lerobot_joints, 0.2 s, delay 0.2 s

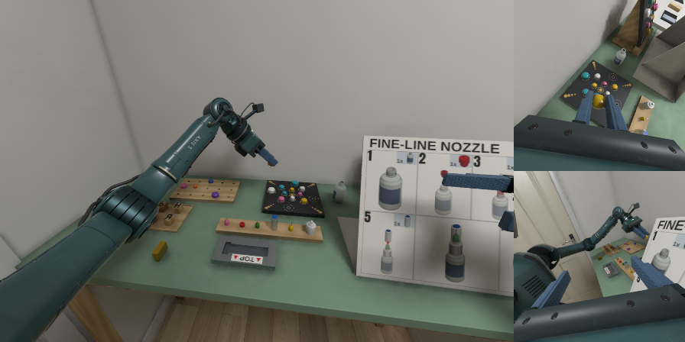R joints 31 37 17 111 -57 90 -25, 388 -229 1062, 12 99 -7, 99 -12 -12, 110. L joints 77 17 -38 57 -104 83 -35, 662 84 969, 31 -64 -70, -90 -44 0, 23. Torso joints 255. Base. Camera 119 18 1212, 87 18 -46, 20 -98 0
{"right_j1.pos": 30.8, "right_j2.pos": 37.4, "right_j3.pos": 17.2, "right_j4.pos": 111.1, "right_j5.pos": -57.2, "right_j6.pos": 89.8, "right_j7.pos": -25.4, "right_grip.pos": 100, "left_j1.pos": 76.9, "left_j2.pos": 16.8, "left_j3.pos": -37.8, "left_j4.pos": 57.4, "left_j5.pos": -103.6, "left_j6.pos": 83.4, "left_j7.pos": -34.6, "left_grip.pos": 21, "t1.pos": 254.5, "forward.pos": 0.0, "left.pos": 0.0, "turn_left.pos": 0.0}

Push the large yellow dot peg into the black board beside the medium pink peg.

{"right_j1.pos": 30.8, "right_j2.pos": 37.4, "right_j3.pos": 17.2, "right_j4.pos": 111.1, "right_j5.pos": -57.2, "right_j6.pos": 89.8, "right_j7.pos": -25.4, "right_grip.pos": 100, "left_j1.pos": 77.7, "left_j2.pos": 11.5, "left_j3.pos": -38.6, "left_j4.pos": 50.9, "left_j5.pos": -97.5, "left_j6.pos": 88.1, "left_j7.pos": -49.0, "left_grip.pos": 0, "t1.pos": 254.5, "forward.pos": -0.2, "left.pos": 0.1, "turn_left.pos": 0.0}
